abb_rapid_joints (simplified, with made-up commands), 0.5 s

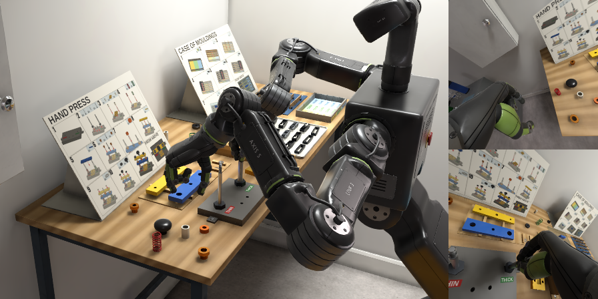R joints 98 8 -95 114 66 -107 129, 401 19 116, 1 2 -100, 90 -43 0, 2, tips 16 38 124, 21 51 124, 3 59 126, -12 49 122, -28 52 109. L joints 126 98 -92 130 79 -94 48, 343 420 231, 0 -1 -100, -94 -34 0, 26, tips 15 -18 124, 15 -75 125, 6 -43 74, -10 -40 66, -22 -39 60. Torso joints 341. Base. Camera -176 1340 828, 39 -81 -43, -90 -44 2
T_ROB_R: MoveAbsJ [98.1,7.8,-94.6,113.8,66.4,-106.6,128.6], v10, fine, tool0;
T_ROB_R: g_MoveTo 1.7;
T_ROB_R: Set_thumb [16.5,38.2,124.0];
T_ROB_R: Set_index [21.1,51.4,124.3];
T_ROB_R: Set_middle [2.9,58.5,126.5];
T_ROB_R: Set_ring [-12.5,49.0,122.0];
T_ROB_R: Set_little [-28.1,51.7,109.2];
T_ROB_L: MoveAbsJ [125.5,97.7,-92.3,129.8,78.9,-94.5,48.4], v10, fine, tool0;
T_ROB_L: g_MoveTo 26.1;
T_ROB_L: Set_thumb [15.2,-18.2,124.4];
T_ROB_L: Set_index [15.0,-75.4,125.4];
T_ROB_L: Set_middle [6.4,-43.4,74.4];
T_ROB_L: Set_ring [-9.8,-40.2,65.8];
T_ROB_L: Set_little [-21.7,-39.3,59.8];
Set_torso [340.9];
Set_base [0.0,0.0,0.0];

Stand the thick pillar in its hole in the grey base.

T_ROB_R: MoveAbsJ [98.0,7.8,-94.6,113.8,66.4,-106.6,128.7], v10, fine, tool0;
T_ROB_R: g_MoveTo 12.2;
T_ROB_R: Set_thumb [15.7,30.5,123.9];
T_ROB_R: Set_index [20.9,60.0,124.7];
T_ROB_R: Set_middle [2.3,65.4,126.1];
T_ROB_R: Set_ring [-12.5,59.6,122.5];
T_ROB_R: Set_little [-28.1,60.3,109.2];
T_ROB_L: g_MoveTo 26.0;
T_ROB_L: Set_thumb [15.0,-17.6,124.6];
T_ROB_L: Set_index [15.1,-75.8,125.3];
T_ROB_L: Set_middle [6.4,-43.4,74.5];
T_ROB_L: Set_ring [-9.9,-40.1,65.7];
T_ROB_L: Set_little [-21.5,-39.3,59.9];
Set_base [0.0,-0.1,0.0];
